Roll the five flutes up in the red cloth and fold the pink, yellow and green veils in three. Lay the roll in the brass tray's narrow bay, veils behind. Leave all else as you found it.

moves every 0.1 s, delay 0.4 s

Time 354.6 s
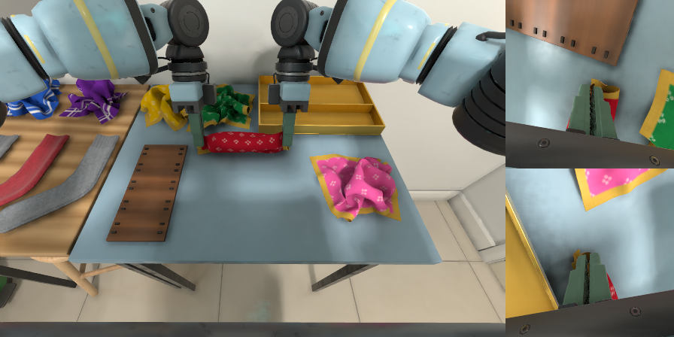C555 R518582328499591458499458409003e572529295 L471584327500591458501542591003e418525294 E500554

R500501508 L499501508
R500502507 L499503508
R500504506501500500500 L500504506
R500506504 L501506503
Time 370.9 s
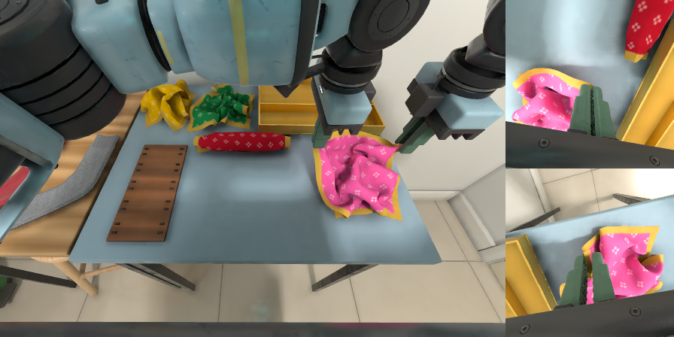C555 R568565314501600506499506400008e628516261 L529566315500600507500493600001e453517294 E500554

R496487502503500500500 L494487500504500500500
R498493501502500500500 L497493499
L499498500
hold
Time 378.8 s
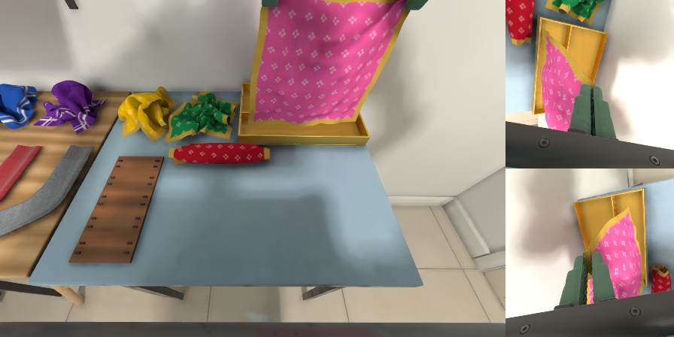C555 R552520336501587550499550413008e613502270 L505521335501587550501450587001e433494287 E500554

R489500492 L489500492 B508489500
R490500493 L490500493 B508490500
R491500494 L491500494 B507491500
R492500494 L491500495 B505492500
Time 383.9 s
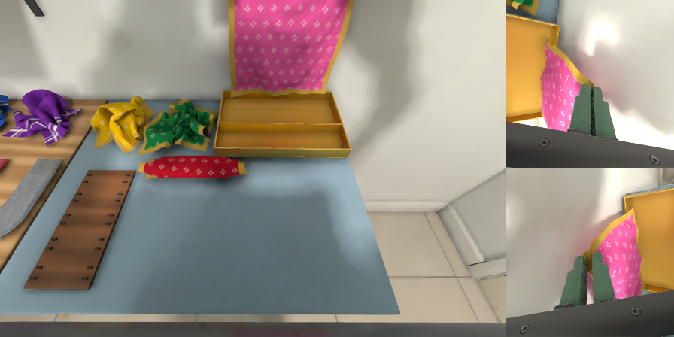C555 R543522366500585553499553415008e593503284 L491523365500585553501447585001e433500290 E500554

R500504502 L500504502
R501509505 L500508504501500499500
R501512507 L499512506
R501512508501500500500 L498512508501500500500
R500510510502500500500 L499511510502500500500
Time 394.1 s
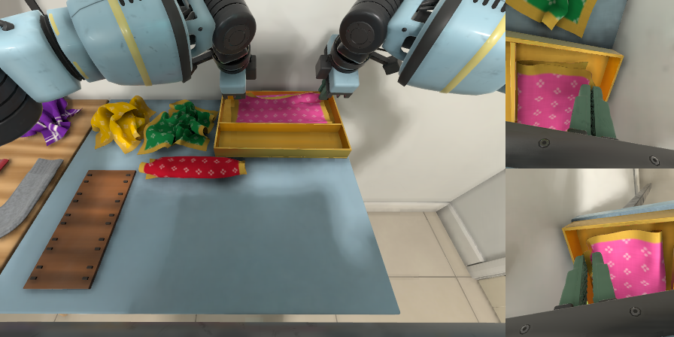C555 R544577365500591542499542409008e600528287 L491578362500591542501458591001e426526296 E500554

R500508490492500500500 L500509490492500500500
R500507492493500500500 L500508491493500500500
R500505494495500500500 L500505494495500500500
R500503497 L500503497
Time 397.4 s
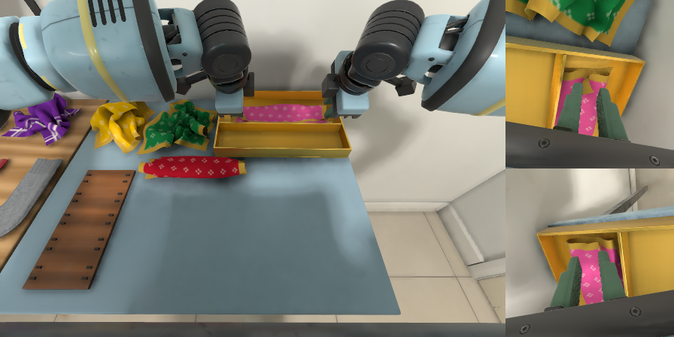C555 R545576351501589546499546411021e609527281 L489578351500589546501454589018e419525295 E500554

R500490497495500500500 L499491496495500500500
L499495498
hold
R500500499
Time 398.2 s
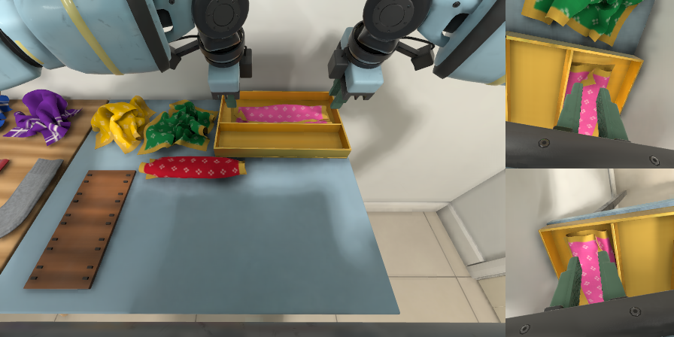C555 R545568348501594535499535406021e607522282 L489570347500594534501466594018e419521294 E500554

R499503513 L504504515499500500500
R499504514498500500500 L504505517498500500500
R500506515498500500500 L504507519498500500500e517501503
R499507515498500500500 L505508519498500500500
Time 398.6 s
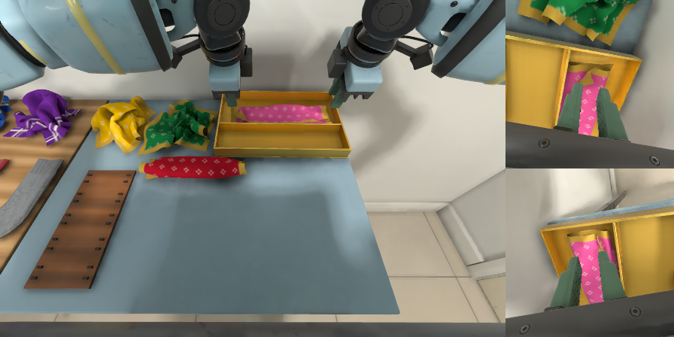C555 R545568350501594534499534406021e606522282 L489570349500594534501466594018e420521295 E500554

R499507514498500500500 L504508518498500500500
R499508513498500500500 L504509516498500499500
R500509511497500500500 L503509514498500499500
R500509508497500500500 L503510510498500500500
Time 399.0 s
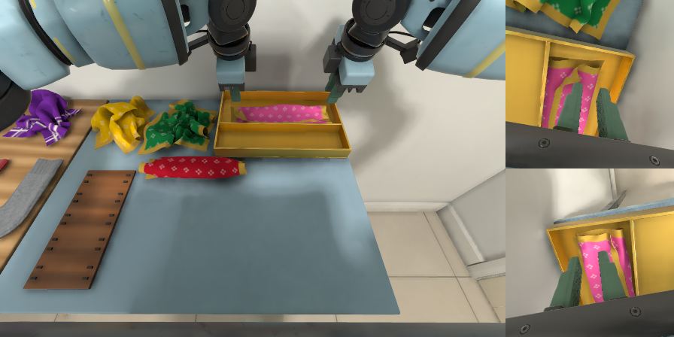C555 R544571356501595531499531405021e601524286 L491573358500595531501469595018e428523296 E500554

R500510505498500500500 L502511506497500500500
R499513502497500500500 L501512503497500500500
R500516500497500500500 L500514501497500500500
R500517499497500500500 L500516500497500500500
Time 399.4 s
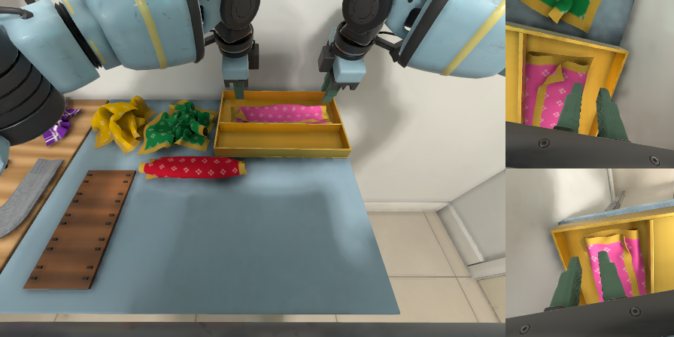C555 R544574361501596527499527404021e597525288 L492576363501596527501473596018e433525296 E500554

R500513497497500500500 L499512497497500500500
R500507495496500500500 L499507493497500500500
R500503492496500500500e500497500 L497503488496500500500
R500502489496500500500 L496502484496500500500
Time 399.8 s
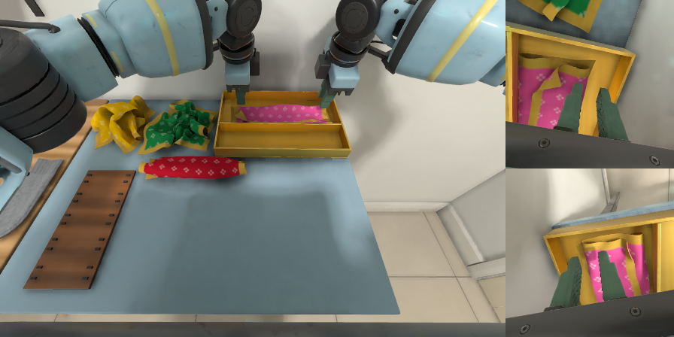C555 R544580361500597523499523403021e594528289 L493582364500597523501477597018e438528297 E500554

R500501488496500500500 L495501483496500500500
R500500488496500500500 L495500483495500500500
R500500487495500500500 L495500483494500500500e491497500
R500499485494500500500 L496499483494500500500
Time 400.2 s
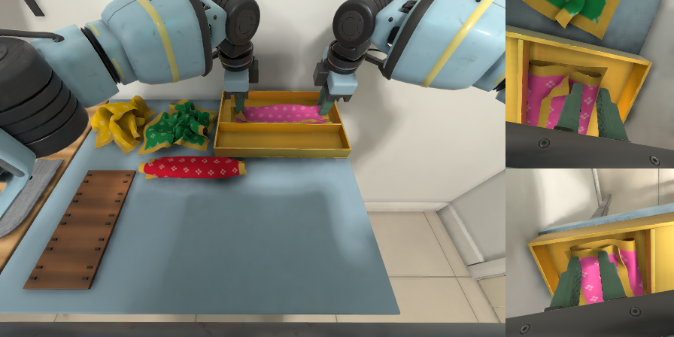C555 R544583359500598517499518402021e594529289 L492585360500598518501482598018e437530297 E500554

R500498489495500500500 L497497488496500500500
R500495494 L499494493497500500500
R500489498499500500500 L499489497
R500483499 L499483499
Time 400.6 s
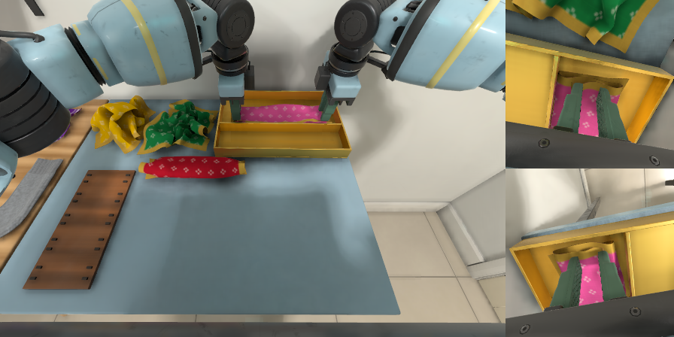C555 R544583352500600510499510400021e596529289 L489585352500600509501491600018e430530297 E500554

R500482500 L499481500
R500484500 L499483500
R500490500 L500490500
hold
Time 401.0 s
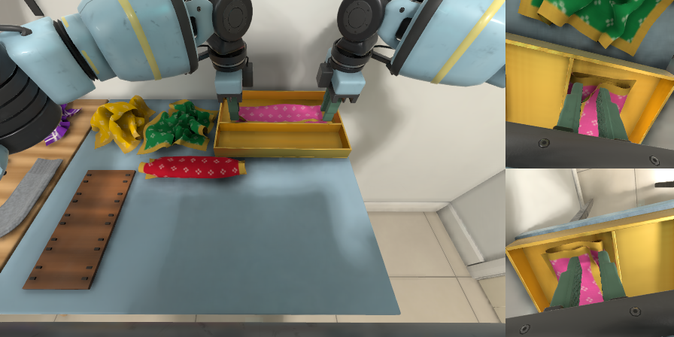C555 R544579351500600507499507400021e596528288 L489581350500600507501493600018e430529296 E500554

hold
hold
R500501504 L501501505
R500502508 L502503511
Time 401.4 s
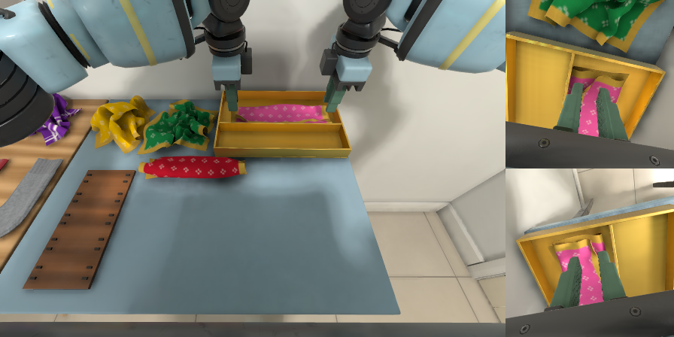C555 R544574351500600507499507400021e595525288 L489575350500600507501493600018e430526296 E500554

R501504511 L504505515
R501505512 L504506516
R500506511 L504507514
R500507511 L502508513
R500509510 L501510510
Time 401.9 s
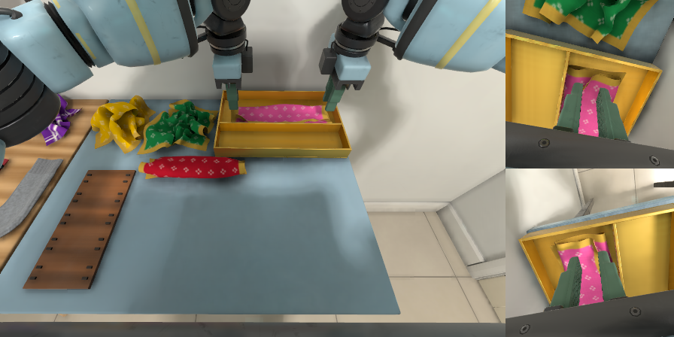C555 R544574352500600507499507400021e594525289 L489576352500600507501493600018e432526297 E500554

R500511508e493502503 L501512507
R500514506 L500513505
R500513505 L500513503
R500510500 L499510498
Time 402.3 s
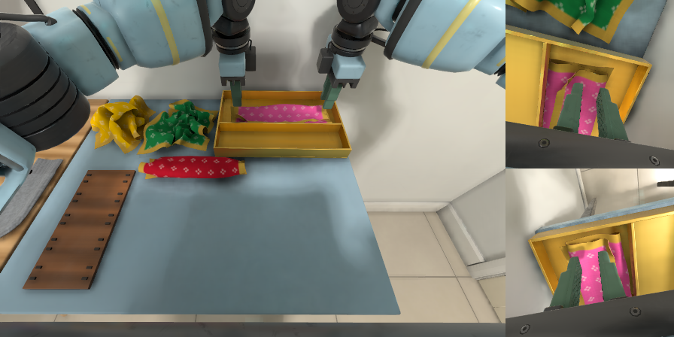C555 R544577357500600507499507400021e590527291 L491579359500600507501493600018e440528297 E500554

R500505494 L499505492
R500502489 L499502486e481497500
R500502487 L499502483
R500505490 L499503487
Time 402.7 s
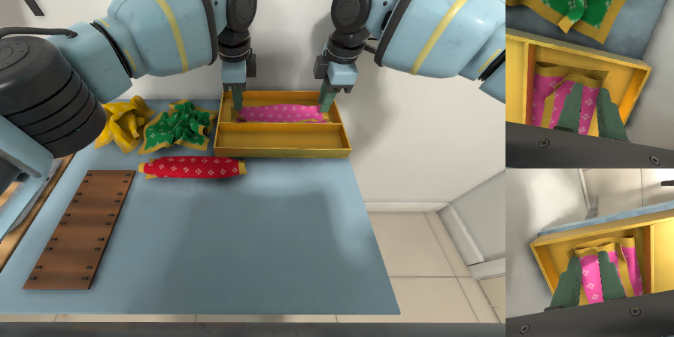C555 R544582360500600507499507400021e588529292 L491584361500600507501493600018e443531297 E500554

R500507494 L500506493
R500505497 L500504497500500500500
hold
L500500500
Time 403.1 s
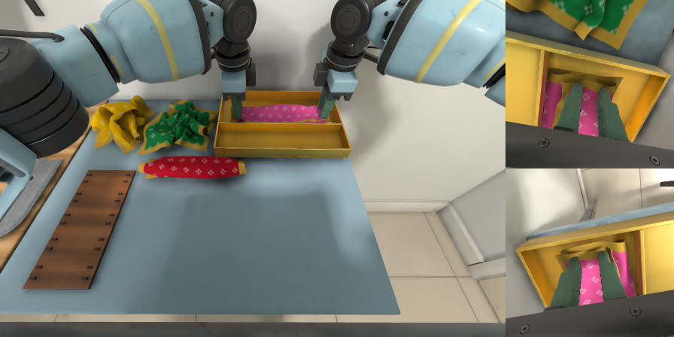C555 R544584356500600507499507400021e592530290 L490586356500600507501493600018e436531297 E500554

hold
hold
hold
R500502500 L500501500
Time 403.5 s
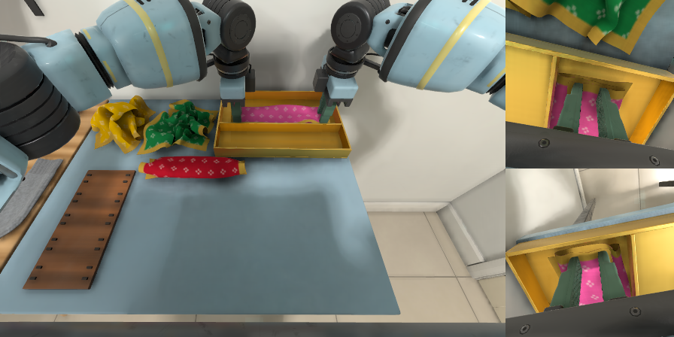C555 R544586355500600507499507400021e593531290 L490587354500600507501493600018e434531297 E500554

L500502500
R500502500 L500502500
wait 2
R500495500 L500494499499500500500
R500488499 L500486498
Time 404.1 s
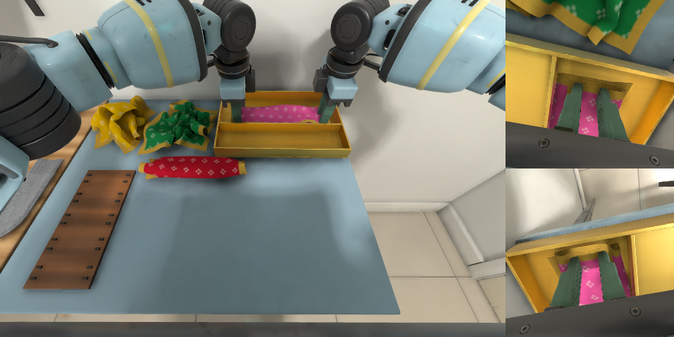C555 R544586355500600507499507400021e593531290 L490588354500600507501493600018e434532297 E500554

R499483497 L499481497
R499481495 L498480496
R498480494 L496480494501500500500
R497481493501500500500e504487497 L495480492
R496481492 L494481491501500501500
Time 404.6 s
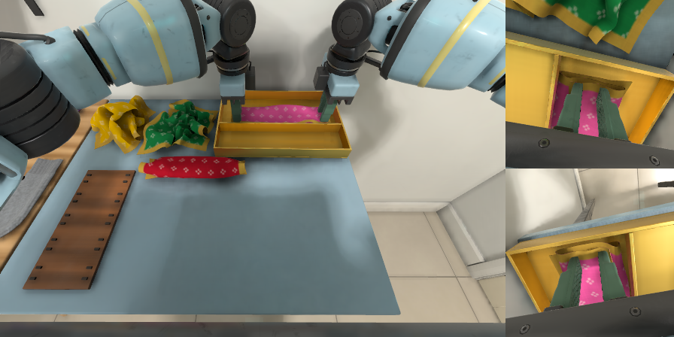C555 R544584354500600507499507400021e593530290 L490585353500600506501494600018e434530297 E500554

R496482491501499500500 L494482491502500501500
R497486492501500500500 L494486492
R497490494501500500500 L495490494
R498494497 L497495497500500500500
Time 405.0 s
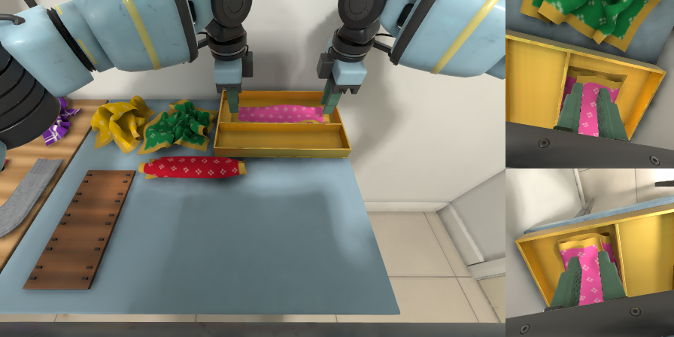C555 R543576352500600508499508400021e594526289 L489577351500600508501492600018e430526296 E500554

hold
R500500500
hold
hold
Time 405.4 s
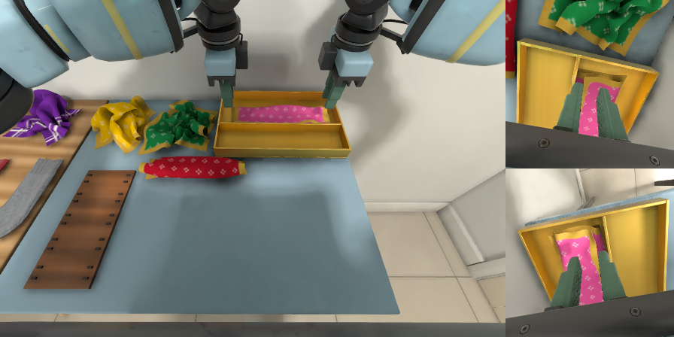C555 R541569349500600510499510400021e596522288 L486570348499600510501490600018e426523296 E500554

B500505500
B500514500
B500521500
B500525500
B500524500
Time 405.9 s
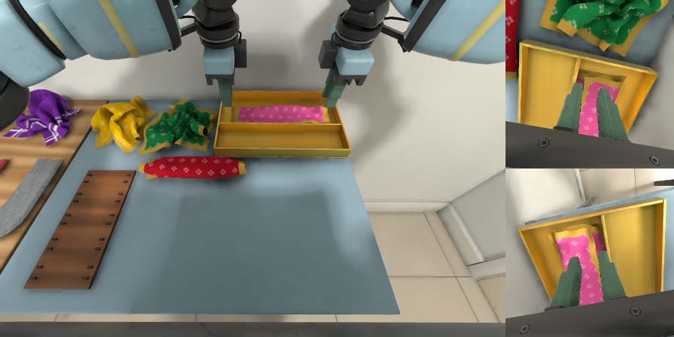C555 R541569348500600510500510400021e596522288 L486570347499600510501490600018e425523296 E500554

B500519500
B500510500
hold
hold
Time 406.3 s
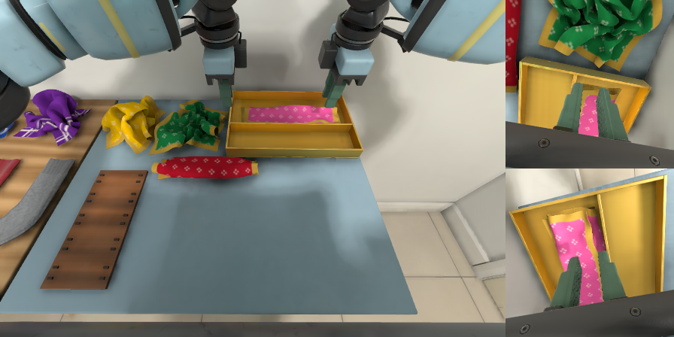C555 R541569348500600510500510400021e596522288 L486570347499600510501490600018e425523296 E500554

B500501500
B500503500
B500504500
B500505500
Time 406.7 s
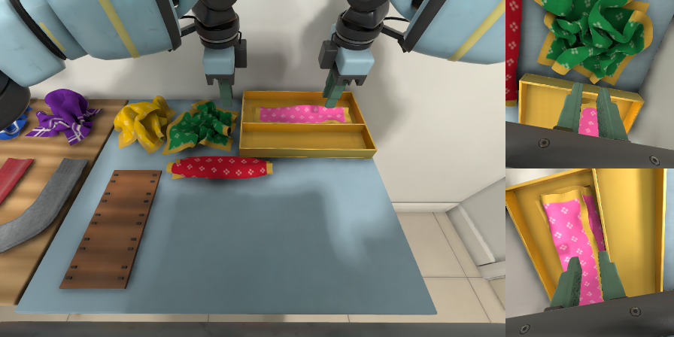C555 R541569348501600510500510400021e596522288 L486570347500600510501490600018e425523296 E500554

B500506500
B500507500
B500507500
B500508500
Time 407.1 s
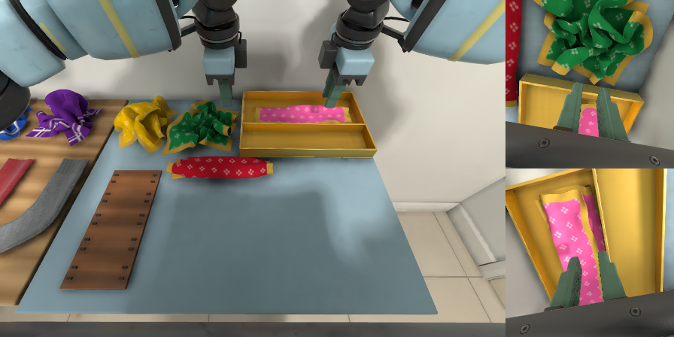C555 R541569348500600510500510400021e596522288 L486570347499600510501490600018e425523296 E500554

B500508500
B500509499
B500510499
B500510500
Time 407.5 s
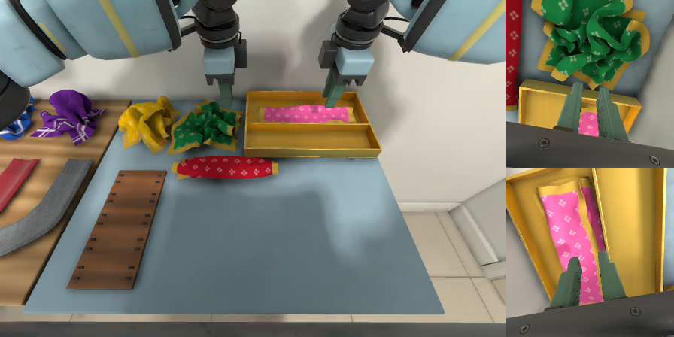C555 R541569348500600510500510400021e596522288 L486570347499600510501490600018e425523296 E500554

B500510501
B500510500
B500511500
B500511500
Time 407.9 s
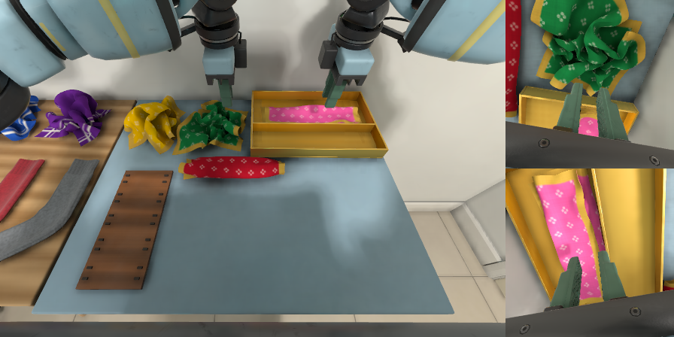C555 R541569348500600510500510400021e596522288 L486570347499600510501490600018e425523296 E500554

B500511500
B500511500
B500510500
B500510500
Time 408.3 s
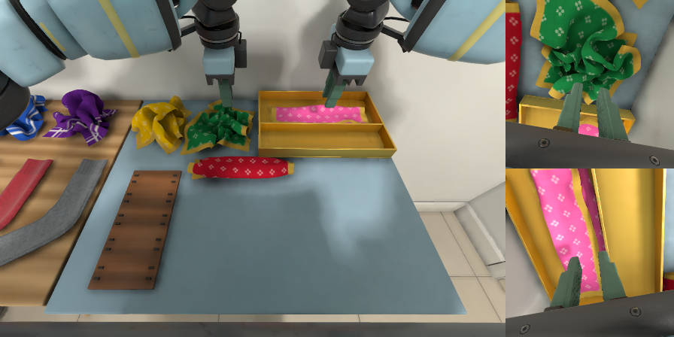C555 R541569348500600510500510400021e596522288 L486570347499600510501490600018e425523296 E500554

B500510500
B500510500
B500509500
B500509499
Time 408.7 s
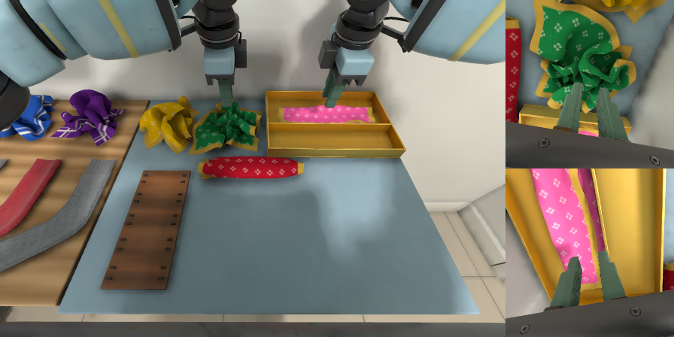C555 R541569348500600510500510400021e596522288 L486570347499600510501490600018e425523296 E500554

B500508499
B500507500
B500507501
B500506500
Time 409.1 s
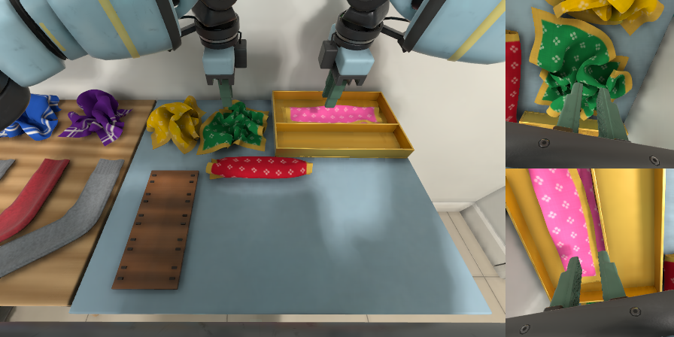C555 R541569348500600510500510400021e596522288 L486570347499600510501490600018e425523296 E500554

B500505500
B500504500
B500503500
B500502500
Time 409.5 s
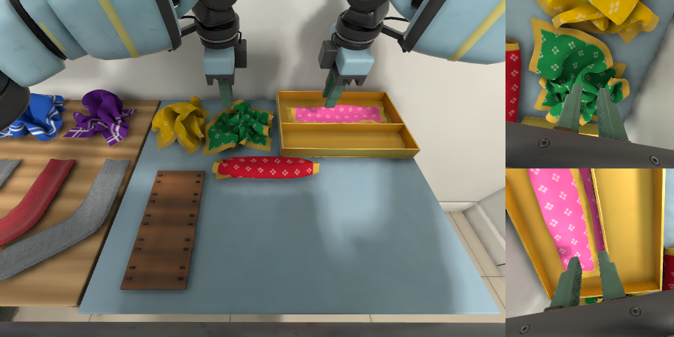C555 R541569348500600510500510400021e596522288 L486570347499600510501490600018e425523296 E500554

B500502500
hold
hold
hold
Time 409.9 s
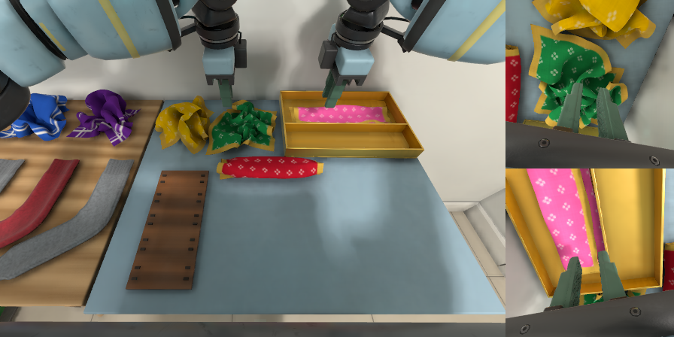C555 R541569348500600510500510400021e596522288 L486570347499600510501490600018e425523296 E500554

hold
hold
hold
hold
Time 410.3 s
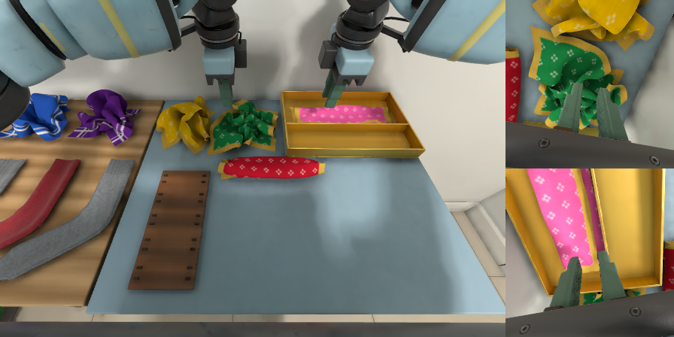C555 R541569348500600510500510400021e596522288 L486570347499600510501490600018e425523296 E500554

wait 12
E507489
E525464
E547433
E564409
E567404
E555422
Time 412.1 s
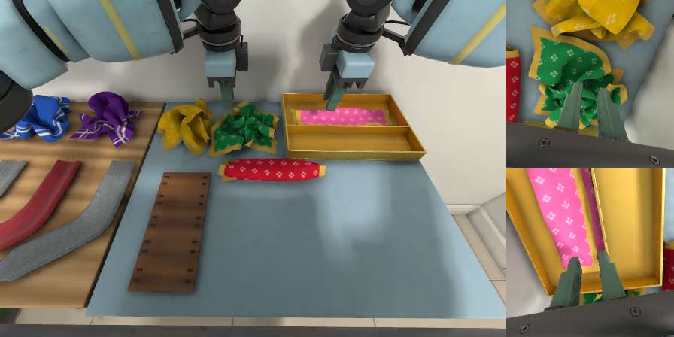C553 R543569347500600510498510400021e597523286 L488571347500600510502490600018e426524296 E501553

hold
hold
hold
hold
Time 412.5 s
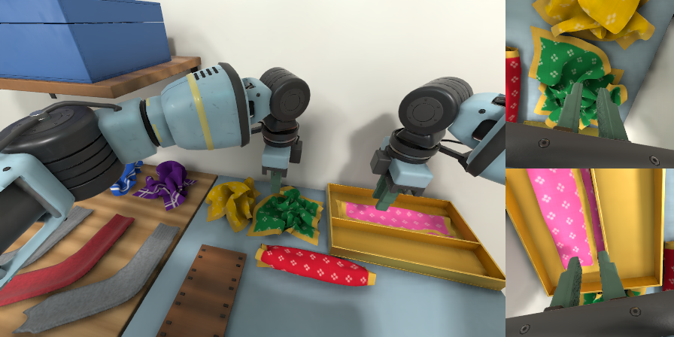C533 R570577327503600509474510404021e608531255 L517579341502600509527490596018e445532307 E515532

hold
hold
hold
hold
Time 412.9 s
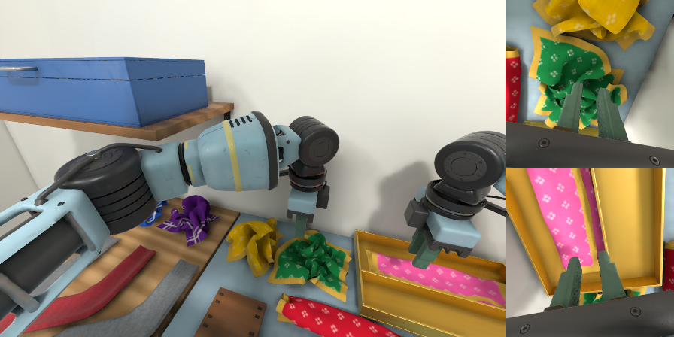C526 R578580320504600509466510406021e610534245 L526581338503600509534490594018e451534310 E520526

Le502512501
Le503522501
Le503524500
Le504522499
L500501500e507523499
Le508522498
Le509520497
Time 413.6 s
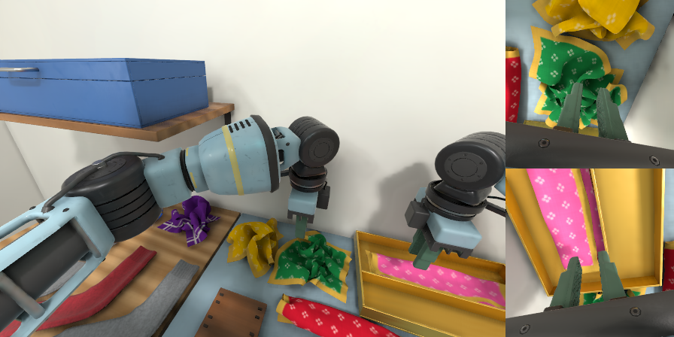C526 R578580321503600509466510406021e610534245 L526582338503600509534490594018e452539310 E520526

L499500500e509520496
Le507515497
hold
hold
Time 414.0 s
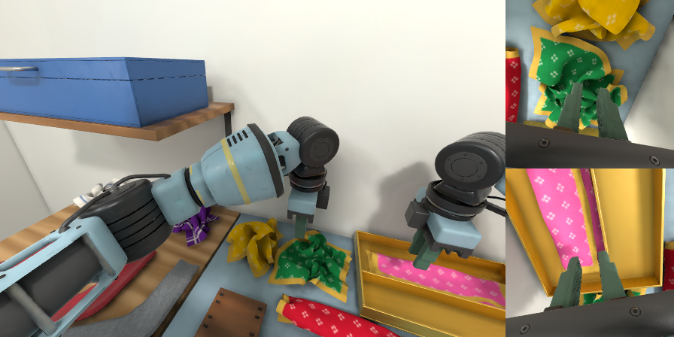C526 R578580320504600509466510406021e610533245 L526581338503600509534490593018e455551309 E520526

hold
E493510
E475535
E453567
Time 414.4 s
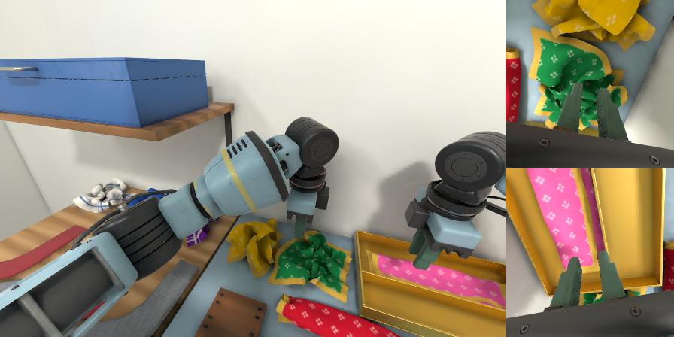C526 R578580320504600509466510406021e610534245 L526582338503600509534490593018e457555308 E520526

E436591
E432596
E445578
hold
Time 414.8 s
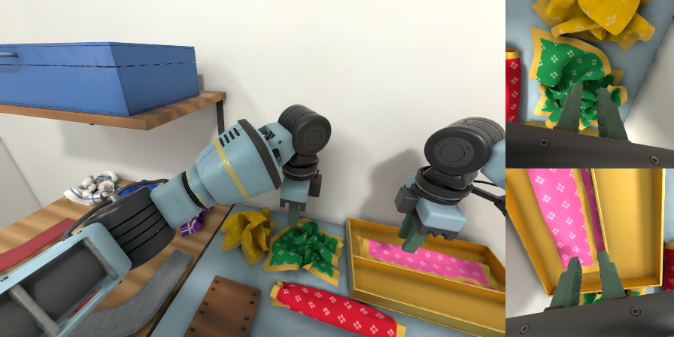C531 R573578325503600509471510405021e608532252 L520580340502600509529490595018e453553307 E517530

hold
hold
hold
hold
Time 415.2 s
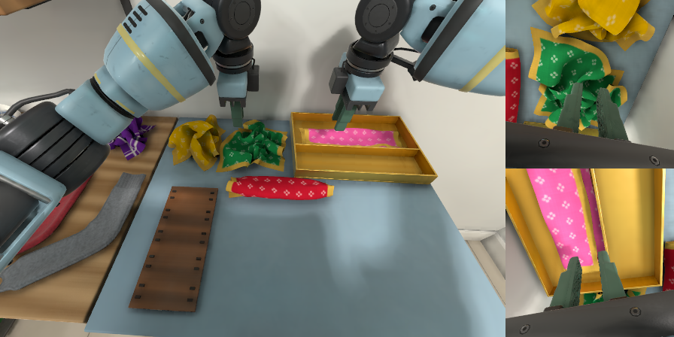C552 R545570346501600510497510401021e598523284 L490571347500600510504490599018e433544297 E502552

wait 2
R494499497499502500500 L499500491502499500500
R487498493499503500500 L497501480505498500500e477504497
R480497490499505501500 L494502472507498499500e467499496
R476496489498507501500 L493503467508497499500e464496494
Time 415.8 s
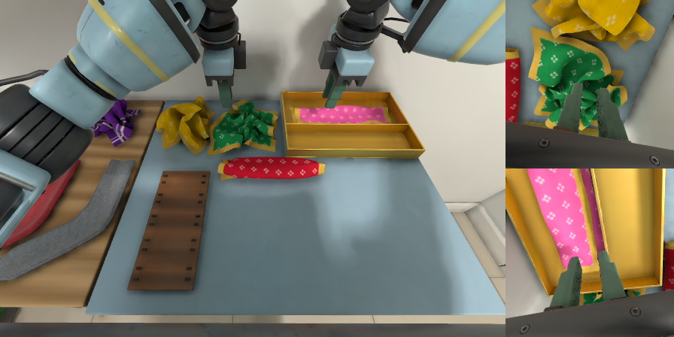C555 R541569348500600510500510400021e596522288 L486570347499600510501490600018e431543296 E500554

R473497490498507501500 L493503466508496499500e466491493
R472498490498508500500 L491503467507496499500e469487493
R472499491498509500500 L489503472505496499500e473487493
R472499493498509501500 L488504476504495498500e475489492
